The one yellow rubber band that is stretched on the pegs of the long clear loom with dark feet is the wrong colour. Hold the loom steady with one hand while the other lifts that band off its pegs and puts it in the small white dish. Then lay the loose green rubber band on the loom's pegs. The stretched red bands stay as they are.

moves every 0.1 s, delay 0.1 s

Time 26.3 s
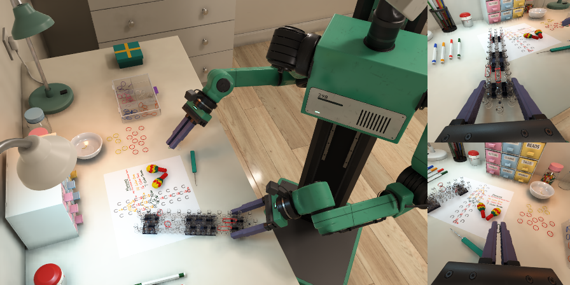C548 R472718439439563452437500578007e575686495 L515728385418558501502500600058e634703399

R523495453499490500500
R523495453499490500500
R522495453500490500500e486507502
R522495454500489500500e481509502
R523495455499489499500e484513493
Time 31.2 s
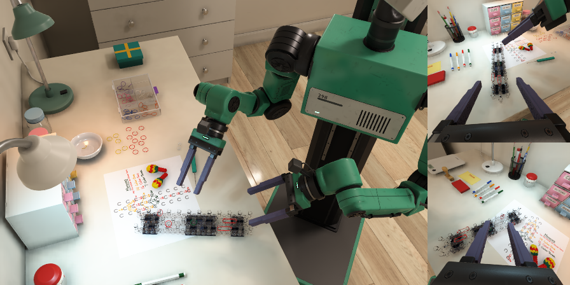C548 R486702394462567436414500551040e548702477 L525707385418558502502500600080e639702396

hold
hold
hold
hold
hold
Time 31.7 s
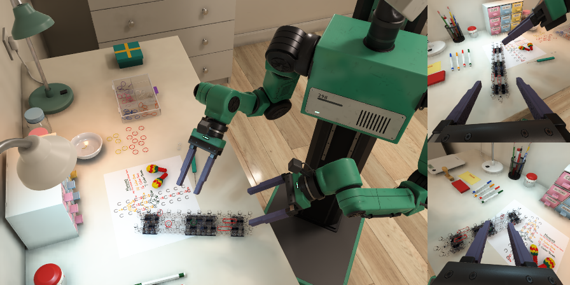C548 R486702394462567436414500551040e548702477 L525707385418558502502500600080e639702396

done
